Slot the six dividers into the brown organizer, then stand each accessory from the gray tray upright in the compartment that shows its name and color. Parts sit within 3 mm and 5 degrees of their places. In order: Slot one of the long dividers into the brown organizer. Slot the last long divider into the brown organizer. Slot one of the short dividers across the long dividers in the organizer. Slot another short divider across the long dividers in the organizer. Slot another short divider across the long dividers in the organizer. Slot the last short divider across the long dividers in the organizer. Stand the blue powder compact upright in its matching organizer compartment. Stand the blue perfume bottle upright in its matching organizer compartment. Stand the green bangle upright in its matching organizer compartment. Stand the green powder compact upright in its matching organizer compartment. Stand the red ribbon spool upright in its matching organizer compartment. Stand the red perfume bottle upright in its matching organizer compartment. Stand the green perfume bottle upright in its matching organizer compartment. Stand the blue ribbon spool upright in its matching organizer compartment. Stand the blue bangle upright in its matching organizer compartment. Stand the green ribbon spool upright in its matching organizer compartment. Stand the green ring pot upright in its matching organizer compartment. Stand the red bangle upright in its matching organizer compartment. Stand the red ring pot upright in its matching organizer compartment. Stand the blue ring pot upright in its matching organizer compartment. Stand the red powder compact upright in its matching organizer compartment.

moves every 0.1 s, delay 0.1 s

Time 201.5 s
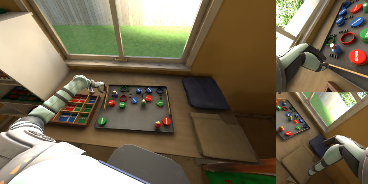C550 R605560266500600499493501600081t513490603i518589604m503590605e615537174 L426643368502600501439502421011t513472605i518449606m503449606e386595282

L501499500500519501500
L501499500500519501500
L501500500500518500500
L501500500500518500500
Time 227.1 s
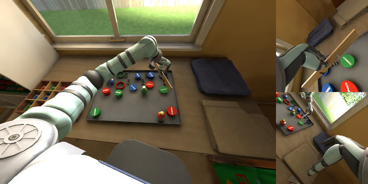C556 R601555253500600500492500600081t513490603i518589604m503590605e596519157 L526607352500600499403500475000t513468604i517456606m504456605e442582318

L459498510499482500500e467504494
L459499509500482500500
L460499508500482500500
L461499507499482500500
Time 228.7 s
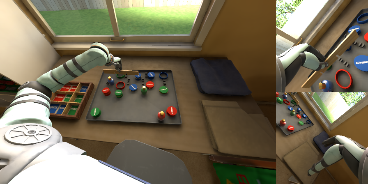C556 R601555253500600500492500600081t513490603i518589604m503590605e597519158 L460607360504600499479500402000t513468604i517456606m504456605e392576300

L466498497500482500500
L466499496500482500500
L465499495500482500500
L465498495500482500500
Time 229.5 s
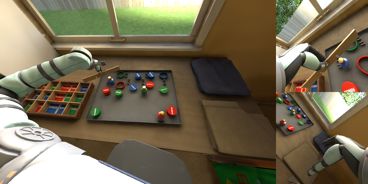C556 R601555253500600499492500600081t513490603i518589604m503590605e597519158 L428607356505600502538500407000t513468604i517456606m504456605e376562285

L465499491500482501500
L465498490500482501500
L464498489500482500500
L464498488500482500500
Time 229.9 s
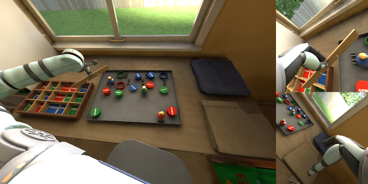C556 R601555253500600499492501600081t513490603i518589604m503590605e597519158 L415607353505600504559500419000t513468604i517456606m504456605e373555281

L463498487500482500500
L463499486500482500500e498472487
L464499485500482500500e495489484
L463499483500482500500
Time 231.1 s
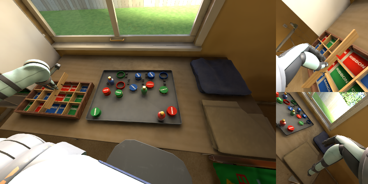C556 R601555253500600500492500600081t513490603i518589604m503590605e597519158 L364613330502600508599499487000t513468604i517456606m504456605e364555253

L493511494
L499503498
hold
Lt501487495i500509496
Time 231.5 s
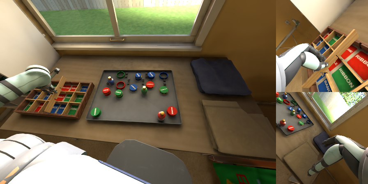C556 R601555253500600499492501600081t513490603i518589604m503590605e597519158 L362616328501600507599500490000t513468604i517456606m504456605e364556252

hold
hold
hold
L501498499
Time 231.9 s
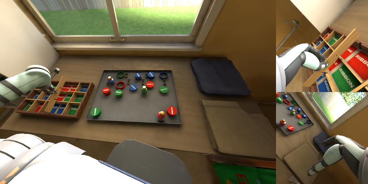C556 R601555253500600499492501600081t513490603i518589604m503590605e597519158 L362616328501600507599500490000t513468604i519456605m504456605e364556252

hold
hold
hold
L501502500498500505500
L501506501495500509500
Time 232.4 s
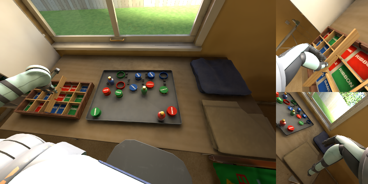C556 R601555253500600500492500600081t513490603i518589604m503590605e597519158 L362617329498600506599503490000t513468604i519456605m504456605e364555254

L500504501496500506500
L500501500
L500501498i498508497m500506497
L500502498
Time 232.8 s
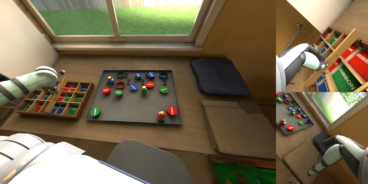C556 R601555253500600499492501600081t513490603i518589604m503590605e597519158 L362619329493600502599508490000t513468604i518456606m504456605e365553258

L500504498
L500505499
Li500510496
hold
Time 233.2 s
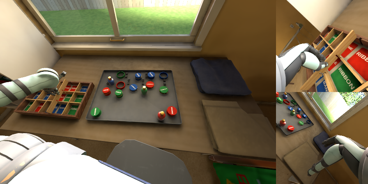C556 R601555253500600499492501600081t513490603i518589604m503590605e597519158 L362621329493600502599508489000t513468604i517455606m504456605e365554258

L501498499
hold
L500498499
L500496499
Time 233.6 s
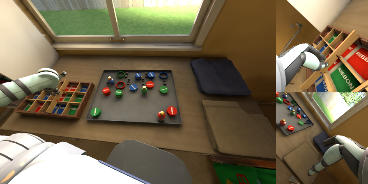C556 R601555253500600499492501600081t513490603i518589604m503590605e597519158 L362621329493600502599508489000t513468604i519455606m504456605e365554258

L500494499
L500493499
L500493499
L500494499
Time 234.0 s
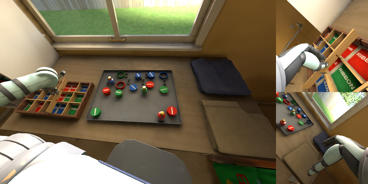C556 R601555253500600499492501600081t513490603i518589604m503590605e597519158 L362619329493600503599507489000t513468604i519456606m504456605e365554258

hold
hold
hold
L500498499501503501500
L500496499503505501500
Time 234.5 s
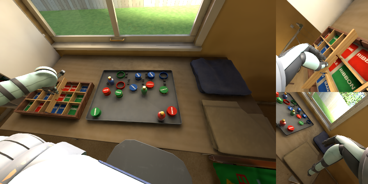C556 R601555253500600499492501600081t513490603i518589604m503590605e597519158 L362619329493600503599508489000t513468604i519456606m504456605e365553258

L500497499502504501500
L500500499
L500502499
L500502499
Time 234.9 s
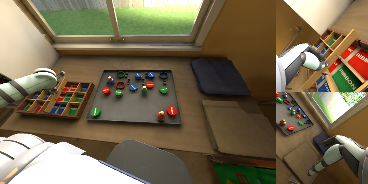C556 R601555253500600499492500600081t513490603i518589604m503590605e597519158 L362619329491600505598509484000t513468604i519456606m504456605e365555256

L501503499
L501504499
L500502499
hold
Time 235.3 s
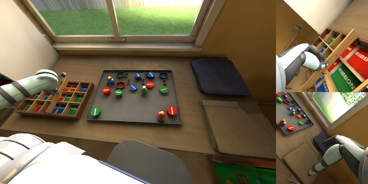C556 R601555253500600499492501600081t513490603i518589604m503590605e597519158 L362621329491599505598509484000t513468604i519456606m504456605e365555256

hold
L500499498
L500500498
L500502498499500500500
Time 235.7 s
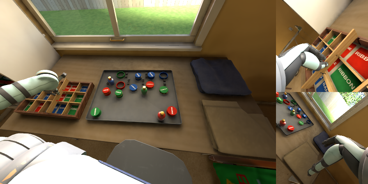C556 R601555253500600499492501600081t513490603i518589604m503590605e597519158 L362622328491600505598509484000t513468604i519456606m504456605e365556256

L500502498498500500500
L500502499498500500500
L500502500498500500500
L500502500498500500500
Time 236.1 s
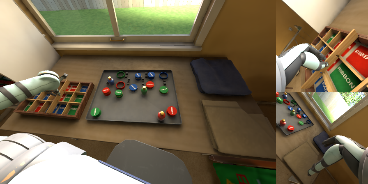C556 R601555253500600499492501600081t513490603i518589604m503590605e597519158 L362623328491600502598509484000t514468604i519456606m504456605e365556258

L501501499498500500500
L502501499498500500500
L501502500
L499502500499500500500
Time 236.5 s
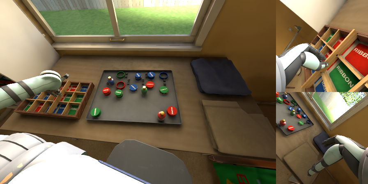C556 R601555253500600499492501600081t513490603i518589604m503590605e597519158 L362625329491600499598508484000t514468604i519456606m504456605e365556259

L499502500
L500503500
L501504499
L501504499
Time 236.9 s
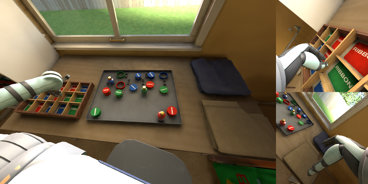C556 R601555253500600499492501600081t513490603i518589604m503590605e597519158 L362627329491600498598508484000t514468604i519456606m504456605e366557260

L500503499
L500502499
L500502499
L500501499t501490497i499507498m500504498
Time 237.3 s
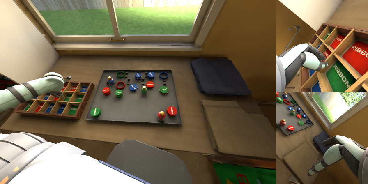C556 R601555253500600499492501600081t513490603i518589604m503590605e597519158 L362629329491600498598508484000t514468604i519456606m504456605e366558261

Lt500497499i499502499m500502499
Lt500501500i500499500m500499500
L500499499t500501500
Lt500501500i500498500m500498500
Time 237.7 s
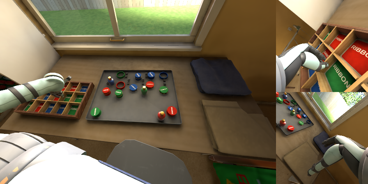C556 R601555253500600499492501600081t513490603i518589604m503590605e597519158 L362629329491600498598508484003t514470605i518454606m504455605e366558261

Lt500502500i500498500m500497500
Lt500505500i500493500m500493500
hold
Lt499502500i500496499
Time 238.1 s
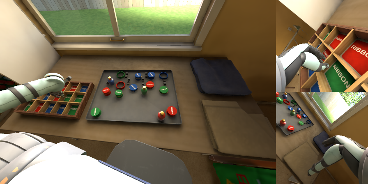C556 R601555253500600499492501600081t513490603i518589604m503590605e597519158 L362629329491600498598508484012t513474605i518449606m504449605e366559261

hold
Li499500500
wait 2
L501484499
L503471500t500502500i500497500m500497500
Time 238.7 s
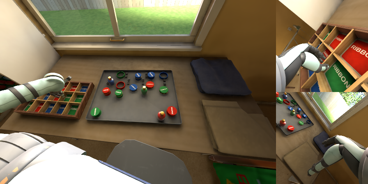C556 R601555253500600499492501600081t513490603i518589604m503590605e597519158 L362629329491600498598508484014t513474605i518448606m504448605e366557260

L515467506500504500500t500508500i500492500m500492500
L529469513500509500500t500513500i500487500m500487500
L540476518500512499500t500517500i500484500m500484500
L547484520500514499500t500518500i500482500m500482500
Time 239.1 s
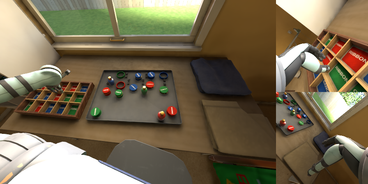C556 R601555253500600499492500600081t513490603i518589604m503590605e597519158 L369617332491600499597508477028t512481605i518440606m504440605e366551263

L549491519500516499500t500516500i500485500m500485500
L548494517500517499500e507502521
L548496515500518498500e505522518
L547499513500518498500e506531516
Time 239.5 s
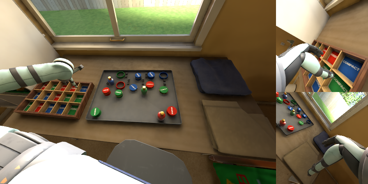C556 R601555253500600499492501600081t513490603i518589604m503590605e597519158 L391612341492600501588507453068t512501605i518421606m503421605e370549275

L546499511500518498500e508533516
L546499510500517498500
L546498509500517498500
L546500507499518498500
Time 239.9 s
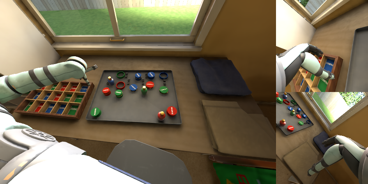C556 R601555253500600500492500600081t513490603i518589604m503590605e597519158 L410613346494600502575506434069t512502605i518420606m504420605e373560281

L546499506499518498500
L545499504500517499500
L545499503500517499500
L546498502499518498500
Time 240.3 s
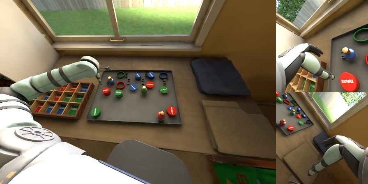C556 R601555253500600499492501600081t513490603i518589604m503590605e597519158 L430613350496600502555504416069t512502605i518420606m504420605e380570289

L547498500499518498500
L548499499500517499500
L550500497500517499500
L552500496499517498500
